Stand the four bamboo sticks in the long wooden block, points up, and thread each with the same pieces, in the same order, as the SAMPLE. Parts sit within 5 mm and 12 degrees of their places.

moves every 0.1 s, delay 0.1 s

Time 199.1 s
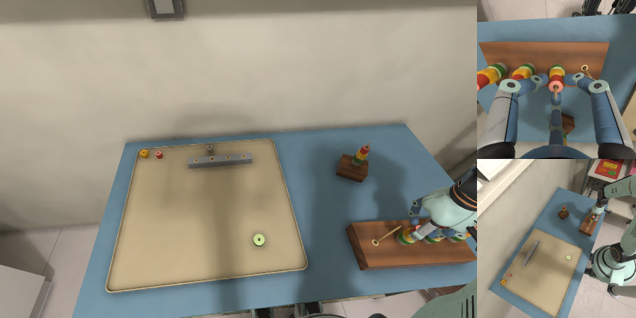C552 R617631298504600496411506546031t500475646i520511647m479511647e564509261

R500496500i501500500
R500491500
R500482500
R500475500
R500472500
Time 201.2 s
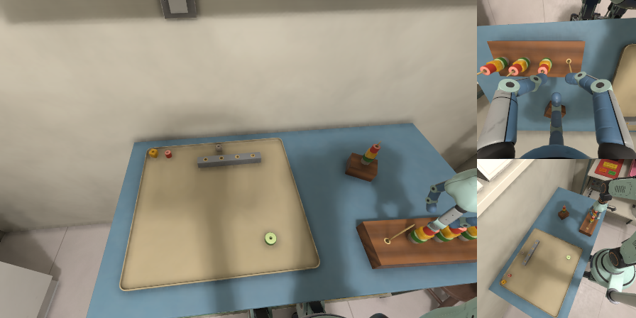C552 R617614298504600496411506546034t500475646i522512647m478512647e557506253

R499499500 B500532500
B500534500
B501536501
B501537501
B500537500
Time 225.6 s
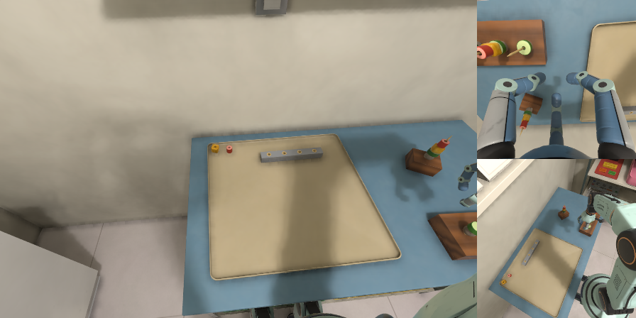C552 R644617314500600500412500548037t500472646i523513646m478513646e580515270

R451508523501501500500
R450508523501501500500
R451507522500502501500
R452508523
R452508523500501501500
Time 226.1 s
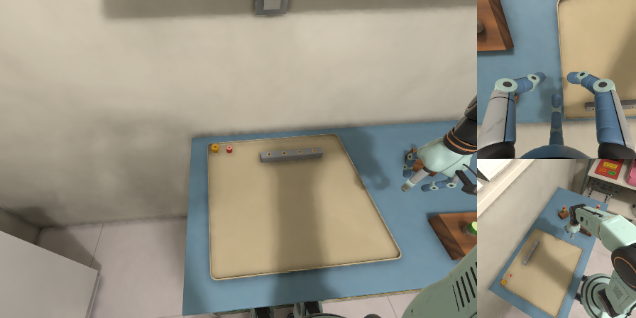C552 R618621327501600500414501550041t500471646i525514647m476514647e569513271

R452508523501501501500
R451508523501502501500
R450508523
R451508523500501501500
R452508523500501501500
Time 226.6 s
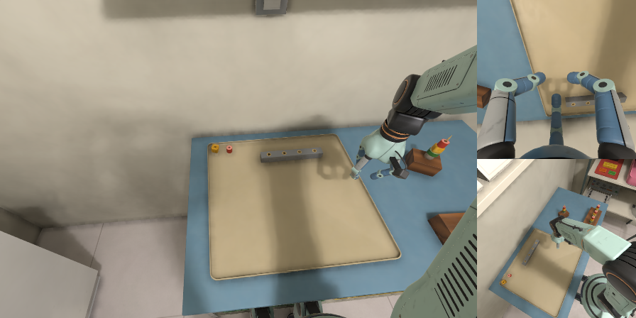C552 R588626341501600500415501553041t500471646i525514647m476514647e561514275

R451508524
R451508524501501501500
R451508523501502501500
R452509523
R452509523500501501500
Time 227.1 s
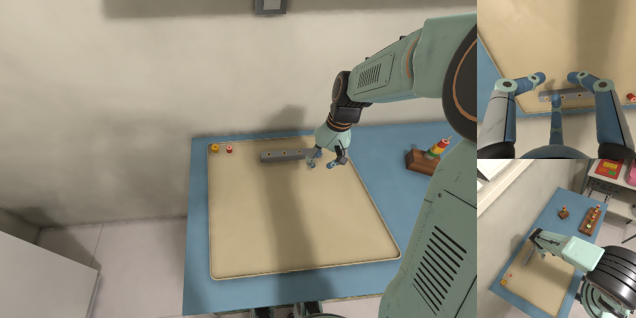C552 R561630354501600500416501555041t500471646i525514647m476514647e555519284

R451508524500502501500
R451508524
R452508523501501500500
R452509523501501500500
R450509524501502501500
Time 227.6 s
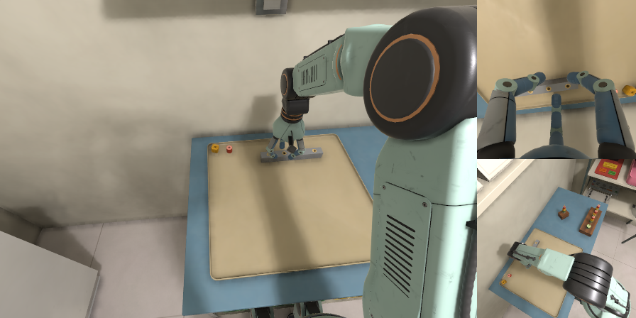C552 R537634365501600500418501557041t500471646i525514647m476514647e547525293

R451509524
R452508523500501501500
R452508523500501501500
R450509524
R451509523501501500500
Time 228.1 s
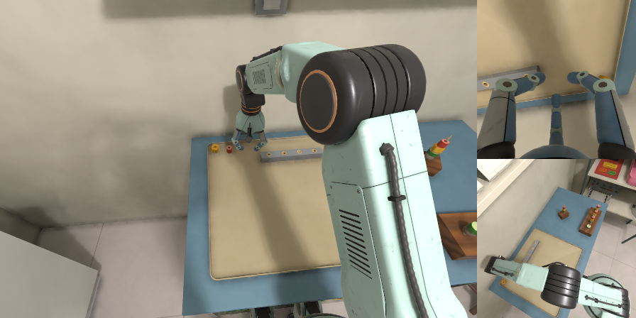C552 R510639378500600499419501559041t500471646i525514647m476514647e535539304

R452509523501502500500
R455508522
R460507519501501501500
R471505514
R482503509
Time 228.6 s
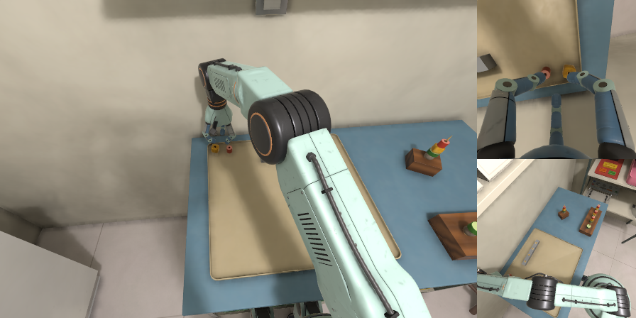C552 R485643390501600500421501561041t500471646i525514647m476514647e521561313

R491502504
R497501501
hold
hold
hold
hold
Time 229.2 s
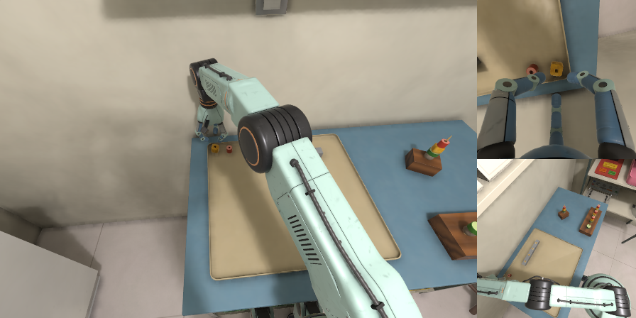C552 R480644392500600500421500561041t500471646i525514647m476514647e518568315

hold
R502504498500499500500t500498500i502501500m498501500
R505509496500497500500
R507515494500494500500
R507520494500493500500
R505521496
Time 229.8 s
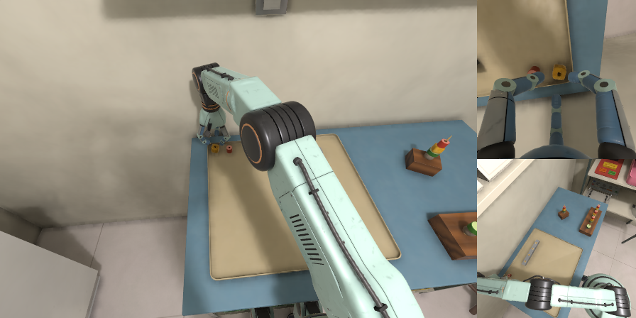C552 R482648391500600500418500557044t500469646i526515647m474515647e519565314

R502520498
R501516500
R500513500t500505500i495498500m505498500
R500509500
R500505500i495498500
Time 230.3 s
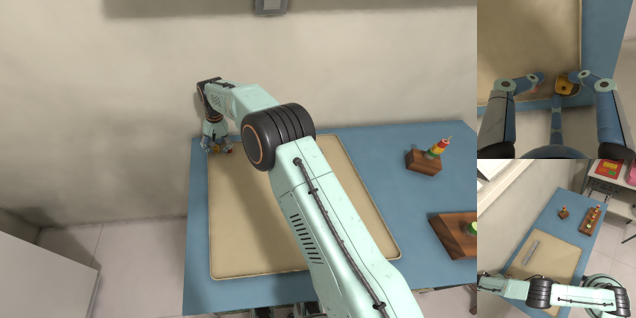C552 R483657390500600500416500554044t500470646i526515647m474515647e519567315

R500502500i497498499m504497499
Rt500503499i495497498m505497498
Rt500501500i499499500m500499500
Rm500501500
hold
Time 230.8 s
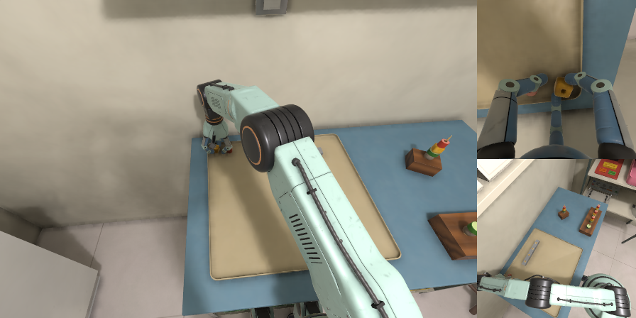C552 R483659390500600500416500554032t500476646i521512646m479511646e519568315

R501500500m500501500
R503499498m500501500
R505499496
R507499496
R507501496t500494500i505503500m495503500
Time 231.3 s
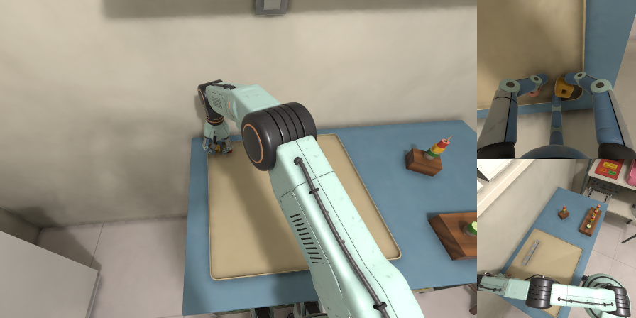C552 R485659389500600500416500554034t500475646i522512647m478513647e520566315

R505501497
R503501498m496502500
hold
hold
hold
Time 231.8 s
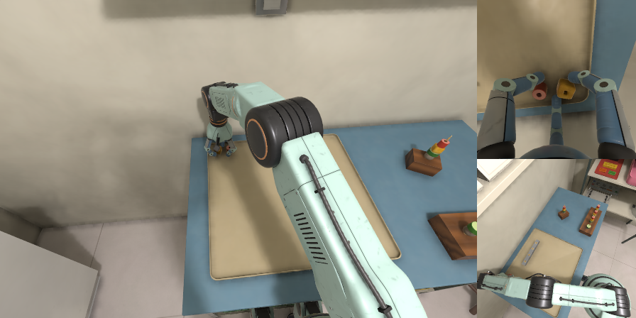C552 R487659387500600500416500554045t500469646i526515647m474515647e521563314

R500494500
R500486500i499500500m501499500
R500479500t500503499i495497498m505497498
R500476500500498500500t500502500i498499500m502499500
R500480500499494500500t500503500i496498499m504498499
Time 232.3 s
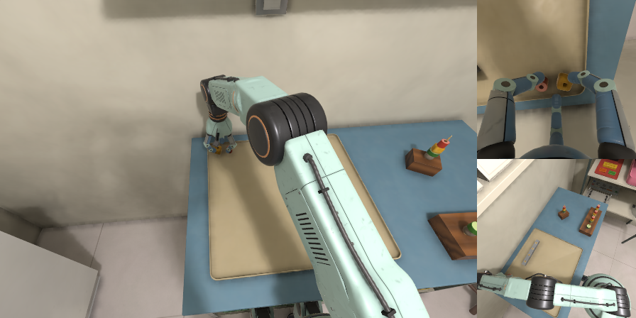C552 R487652387500600501416500554041t500470646i524514646m476514646e521561313

R499486501500489500500t500499501i501501501m499501501
R499493501500485500500t500500501
R499497500500483500500
R499499501500482500500
R499498501500482500500
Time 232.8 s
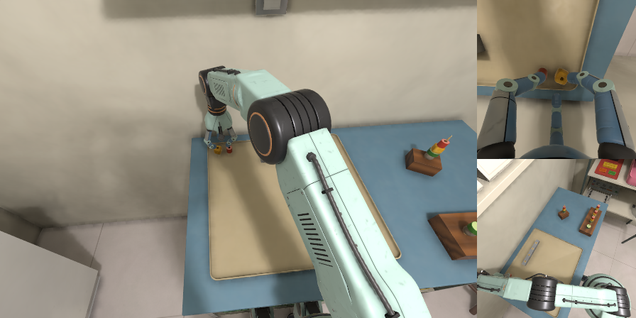C552 R486647388500600500404500528041t500471647i524514647m476514647e522558312

R498498501500482500500
R498498501500482500500
R499499500500482500500
R499499500500482500500
R499498501500482500500
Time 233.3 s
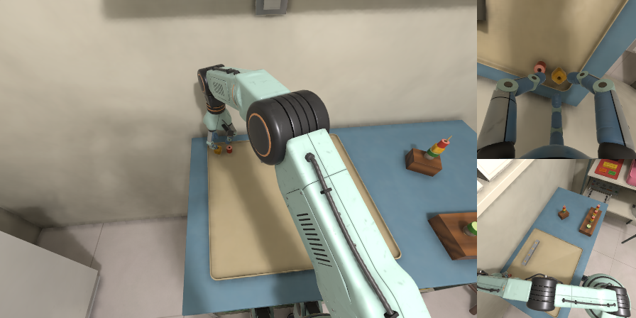C552 R486646388500600500400500498041t500471647i524514647m476514647e521559312

R499498501500482500500
R499498501500483500500
R498498501500482500500
R498499501500482500500
R499499501500482500500
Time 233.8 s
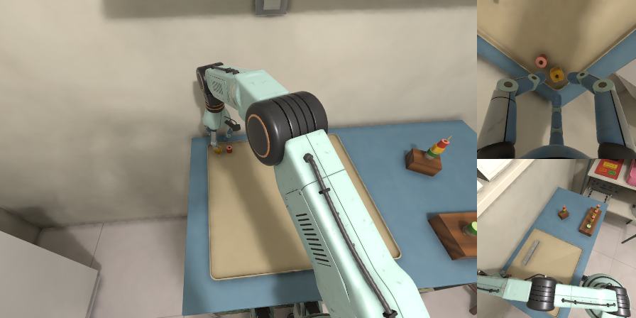C552 R485645388500600500407500464041t500471647i524514647m476514647e521559313

R499498501500482500500
R499498501500482500500
R499498501500484500500
R499499500500486500500
R499499500500489500500
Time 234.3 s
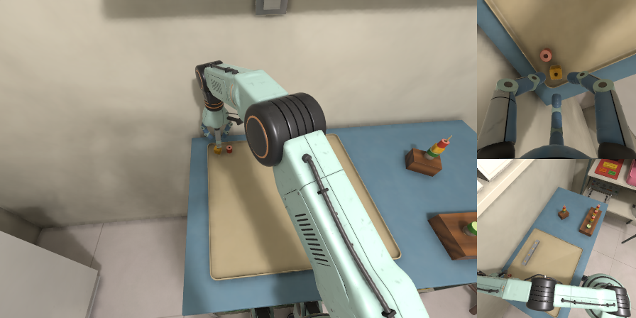C552 R484644389500600500423500436041t500471647i524514647m476514647e521560313

R499500500500494500500
R500500500500497500500
hold
hold
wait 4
R499507501500501500500
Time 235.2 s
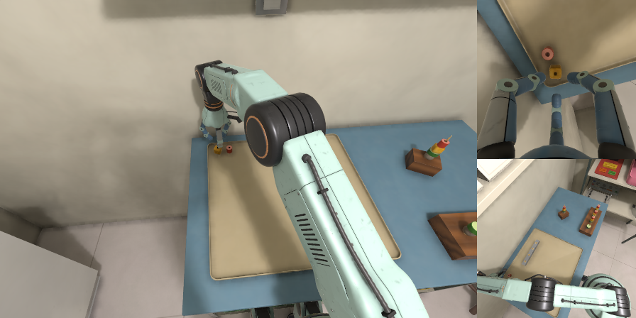C552 R484644389500600500429500430041t500471647i524514647m476514647e520560313

R498515502
R498524502500502500500
R498529502
R499526501500501500500
R499518501t500506500i495497500m505497500
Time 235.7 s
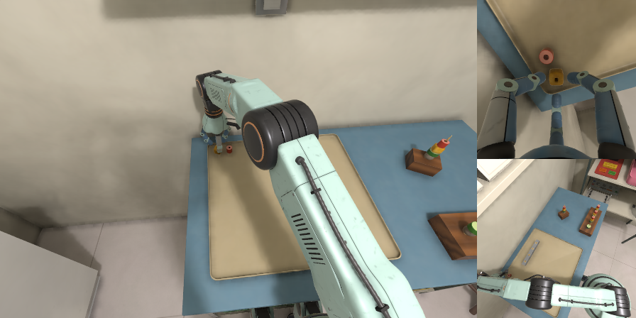C552 R484653390500600500427500431041t500471647i524514647m476514647e519566315

R500511500
R500505500t500506500
R500502500t500506500i495497500m505497500
Rt500502499i499499499m501499499
Rt500505498i494497498m505497498
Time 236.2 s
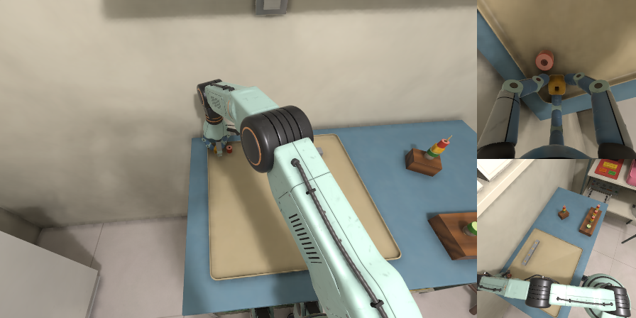C552 R483659390500600500427500432028t500478647i520511647m481511647e519569316

hold
R500499500t500505498i494496498m506497498
R500494500
R501488500
R502481499i495497498m505497498
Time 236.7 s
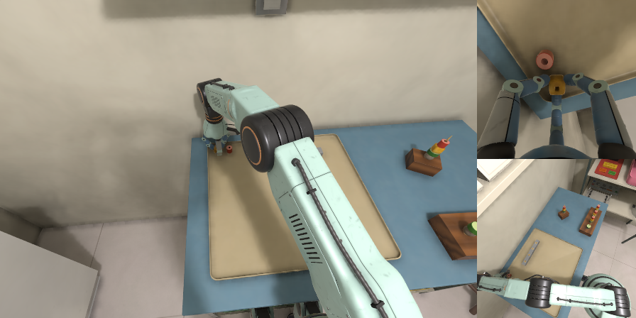C552 R483657390500600500427500432026t500480646i519511647m482511646e519567315

R505476498
R512476495500502500500
R521478491500505500500t500503499i496498498m504497498
R532483485500507500500
R542487481500508500500
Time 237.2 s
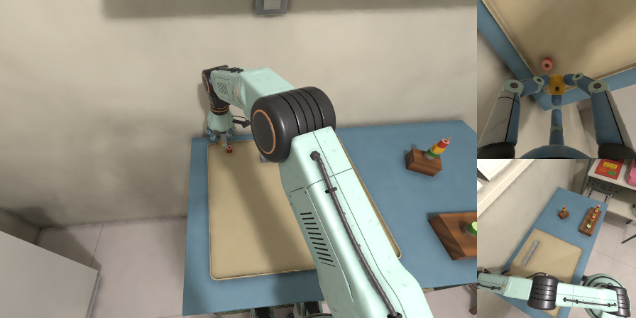C552 R490646387500600500424500435025t500480646i518510646m482510646e523557312

R548489479499509499500
R548490478499509499500
R548491478499509500500i495498499
R548491479499509500500t500504499i495498498m505498498
R548490479500509499500
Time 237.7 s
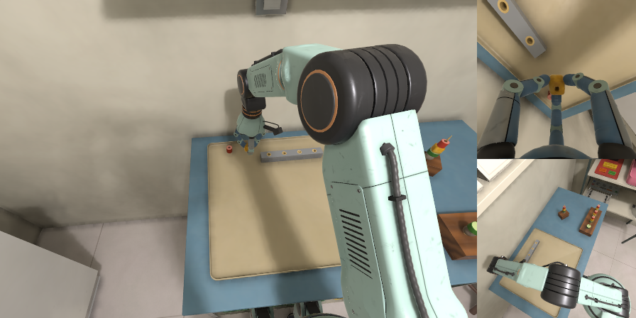C552 R516640375499600500414499449025t500480646i518510646m482510646e536537303

R548490479500509499500t500503499i496498498m504498498
R548491478499509499500
R547491479499509500500
R548491479499509500500
R548491479499509499500
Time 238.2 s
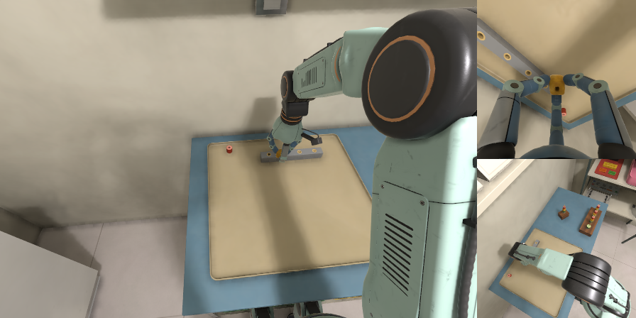C552 R542635363499600500406499465025t500480647i518510646m482510646e548525292

R548491479499509499500
R547491479500510499500
R548491479500510499500
R547491479499509499500
R547491479499509500500
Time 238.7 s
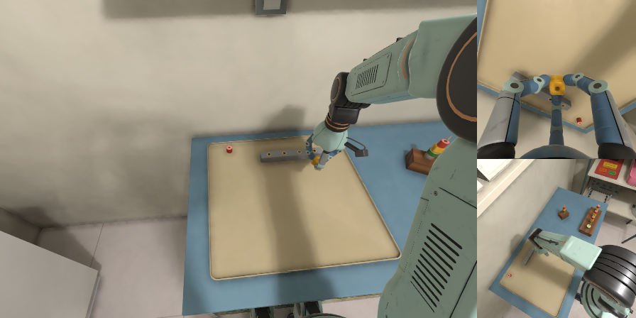C552 R571630350500600500401500483025t500480647i518510646m482510646e558517281

R548491479499509500500
R549491479500509499500
R548491479500509499500
R547491479499509499500
R548491479499509499500
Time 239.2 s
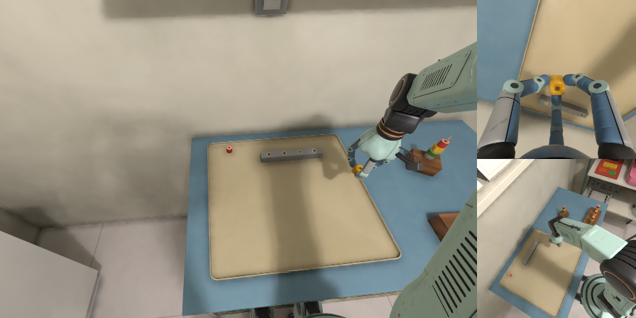C552 R597625338499600500400499501025t500480647i518510646m482510646e565514274

R548491480500509499500
R547491479500509499500
R548491479499509499500
R548491479499509499500
R548491479499509500500t500504499i495499499
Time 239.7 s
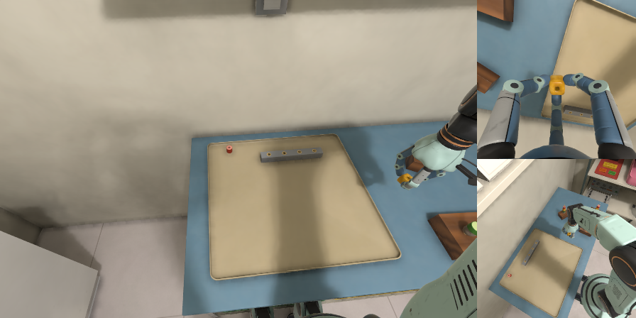C552 R623620327500600500402500518025t500480647i518510646m482510646e572514271

R548491479499509500500
R548492479500509499500
R548492479500509499500
R547491479499509499500i495497498m505497499
R547491480499509499500
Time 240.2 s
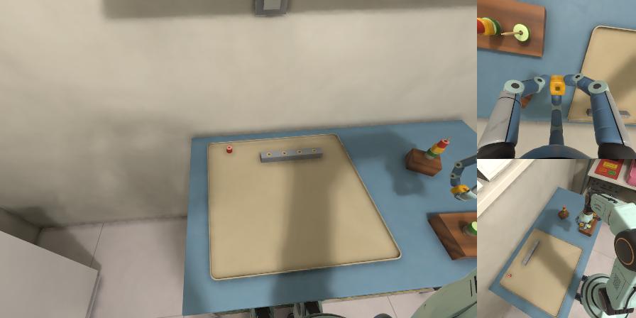C552 R647615316499600500406499533025t500481647i518511647m482511646e581516271

R544492481500509499500
R539494483500508499500
R527496488500505499500
R516497493500503500500
R507498497
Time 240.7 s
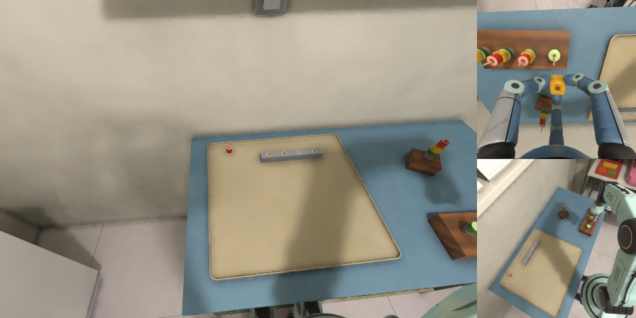C552 R667612307500600500411500545025t500481647i518511647m482510647e593520270

R502499499t500502499i496498498m505498498
hold
R500500500500500499500
hold
hold
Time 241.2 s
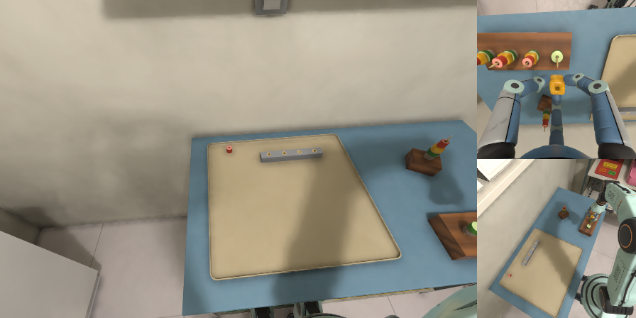C552 R668611306500600500411500546025t500480647i518511646m482511647e594521270

hold
R500505497
R500511493
R500514492
R500515493
R500514496
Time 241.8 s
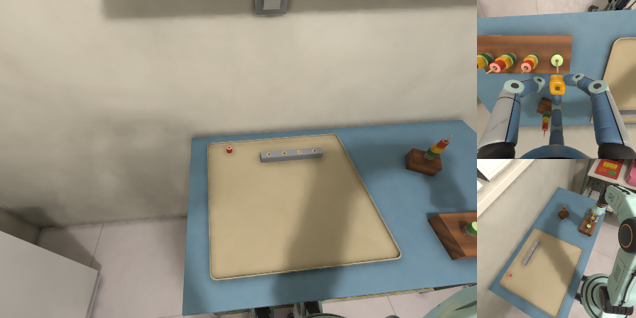C552 R668615304500600500411500546025t500480647i518511646m482511647e594521270

R500514499
R501520500
R501527500
R501531500
R501532500t500502499i497498499m503499499
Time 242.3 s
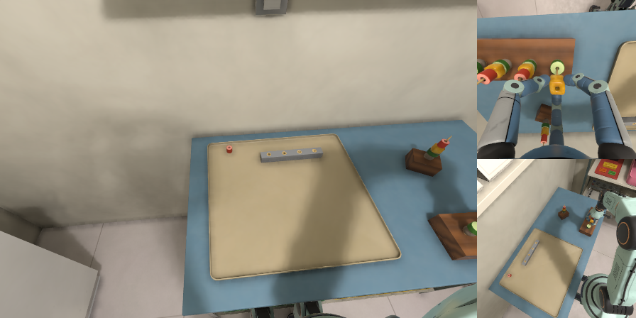C552 R668628303500600500411500546025t500480647i518511646m482511647e599525272

R501525500500500500500t500501500i499499500m501500500
R500516500t500499500i501501500m499501500
R499507500t500497500i503502500m497502500
R500502500t500495500i504503500m495502500
R500500500t500492500i507504500m494503500
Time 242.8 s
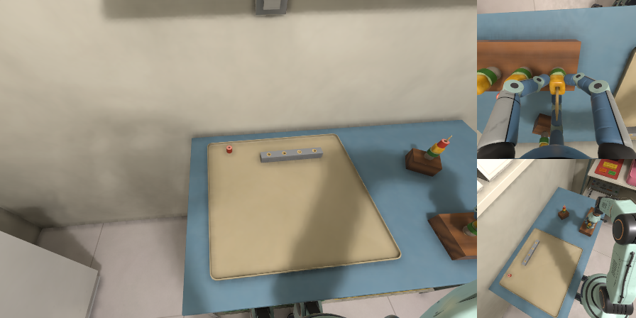C552 R669637303500600500411500546029t500478647i520512647m481512647e602527274

Rt500494500i504502500
hold
R500499500
R500494500
R500486500
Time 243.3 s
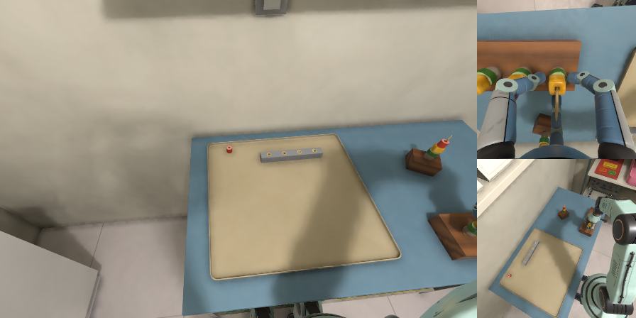C552 R669637303500600500411500546041t500471647i524515647m475514647e601527274

R500475500
R500466500
R498461502
R493462504t500502500i499499500m501499500
R483473508500502500500t500505498i495497498m506497498
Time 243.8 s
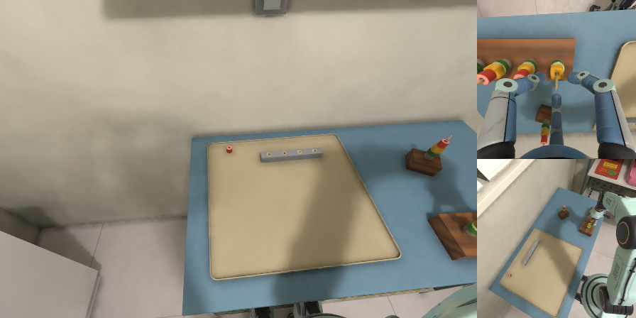C552 R668621304500600500411500546041t500471647i524515647m475514647e595521270

R472485514500504500500t500504500i497498500m503498500
R462496519500506501500t500503499i496497499m505497499
R456504522500507501500t500499501i501500501m499500501
R453508523500506500500t500500501i500500501m499500500
R453509523500506500500m499501500
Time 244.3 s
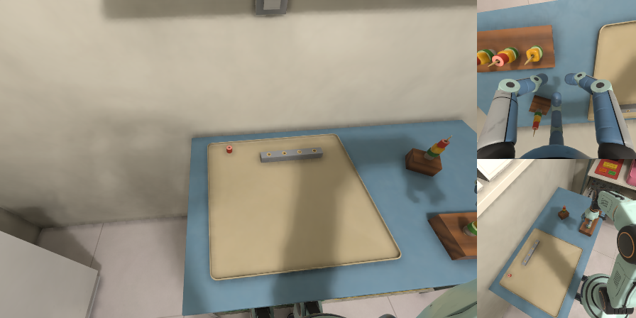C552 R649616313500600500416500554033t500475646i521512646m479512646e582516270

R453508523500507501500
R453508523500507501500
R453508523500506501500t500500499
R452509524500506501500
R453508523500506501500
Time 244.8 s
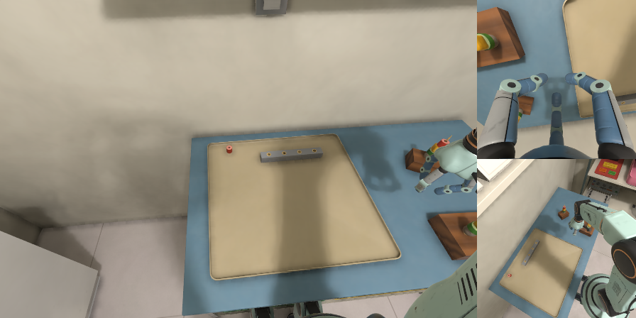C552 R623621326500600500423501564033t500475647i521512647m479513646e571514272

R454508523501506501500
R453508523501507500500
R453509523500507500500
R453508524500506501500
R453508524501506501500
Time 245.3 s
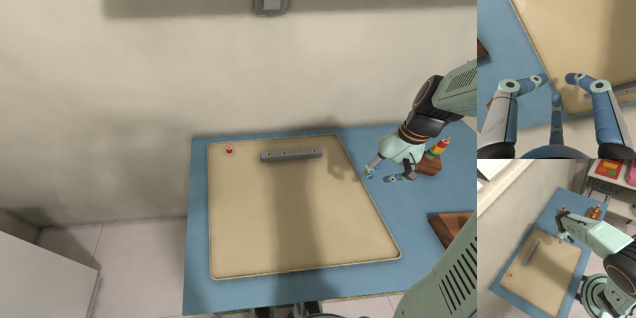C552 R598625339501600499432501573033t500475646i521512647m479513646e564514275

R453509523501506501500
R453509523500507501500
R453508524500507501500
R453508524501506501500
R453509524501506501500
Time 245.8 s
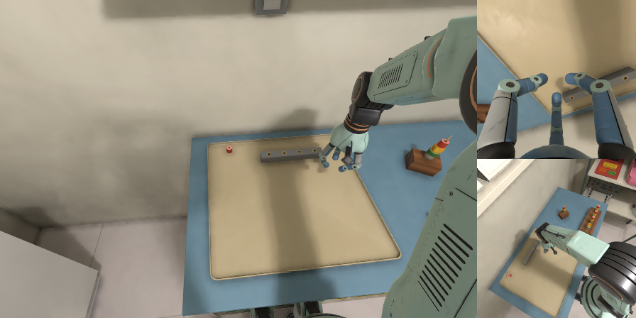C552 R572630352501600500441501581033t500475646i521512647m479513646e558518283

R454509523500506501500
R453508524500507501500
R453508524501507501500
R453509523501506500500
R453509523500506500500
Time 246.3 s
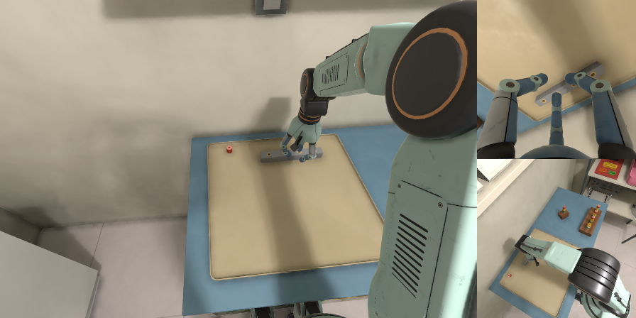C552 R549634363500600500451500587033t500475646i521512647m479513646e551524291

R454508524500506501500
R454509524501506501500
R453509523501507501500
R453509523501507501500
R453509524501506500500
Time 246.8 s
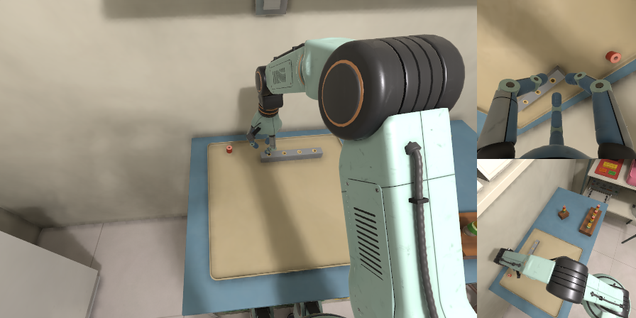C552 R520639378500600499463501593033t500475646i521512647m479513646e538538304

R454508523501506500500
R457508522500506501500
R462507519500505501500
R473506514501504501500
R483503509
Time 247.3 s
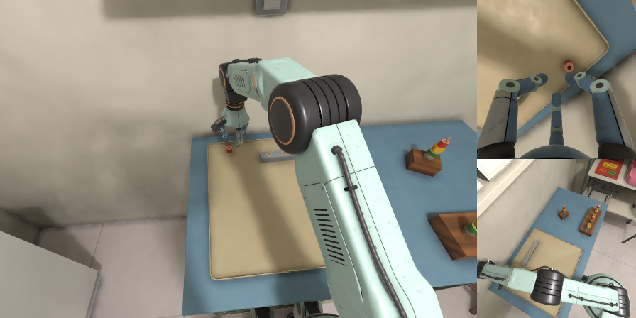C552 R499643388500600499473501596033t500475646i521512647m479513646e528553312

R493501504
R498501501500500500500
hold
hold
hold
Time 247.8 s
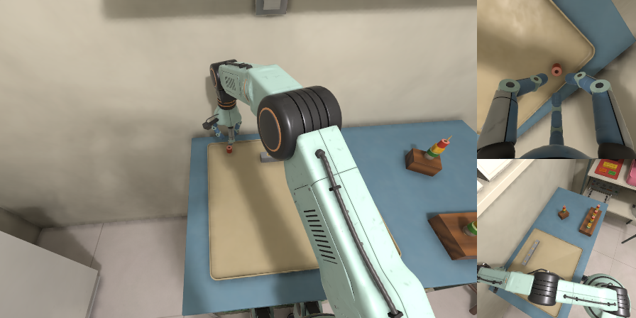C552 R495644391500600500475500597033t500475646i521512647m479513646e526557313

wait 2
R500506500
R501514500
R501524500
R501529500
R501526500
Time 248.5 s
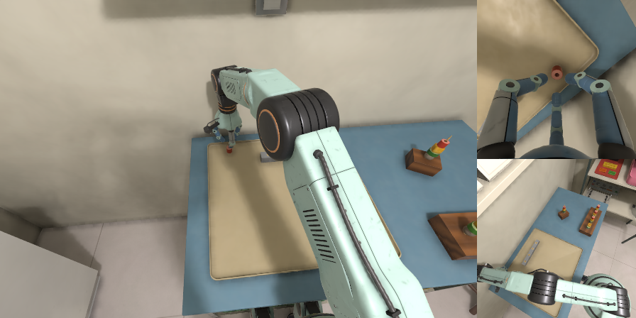C552 R495652391500600500475500597033t500475646i521512647m479513646e525561315

R500519499t500505500i495497499m504497500
R500510499t500510500m509495500
R500505500i495497499
Rt500504500i496497500m504498500
R500501500i499499500
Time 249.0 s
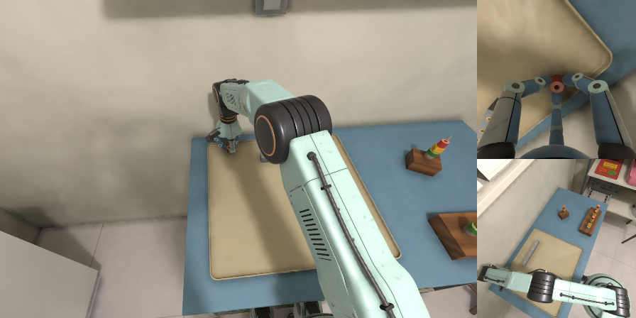C552 R495659391500600500475500597020t500483647i517510646m485509647e525563316

Rt500503498i495497498m505497497
Rm505497497
R500500500i496498498m504497498
R500494500
R501487500
R504482499
